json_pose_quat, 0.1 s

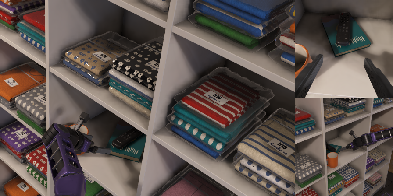R 624 -13 108, 79 2 -61, 2 -100 -1, 80. Camera -165 -727 1094, 67 46 -58, 64 -76 13
{"arm": {"position": [0.624, -0.013, 0.108], "rotation": [0.006, -0.898, -0.006, -0.440], "gripper": 0.080}}

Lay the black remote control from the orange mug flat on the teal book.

{"arm": {"position": [0.597, -0.008, 0.106], "rotation": [0.006, -0.896, -0.003, -0.444]}}
